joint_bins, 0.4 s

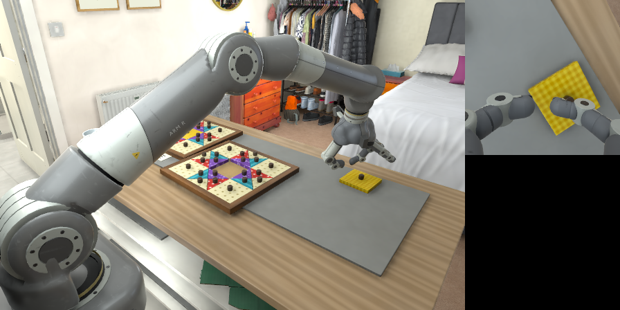R joints 11 54 -7 55 1 69 -5, 835 -145 70, 28 12 -95, 78 -61 15, 16, tips 0 -21 158, 30 124 157, 0 19 160, -30 125 157. Torso joints 799. Base. Camera -46 -461 533, 67 59 -44, 66 -75 -1

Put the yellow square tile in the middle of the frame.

138 153 126 87 131 140 137 27 128 128 128 128 128 128 128 128 128 128 128 128 128 128 128 128
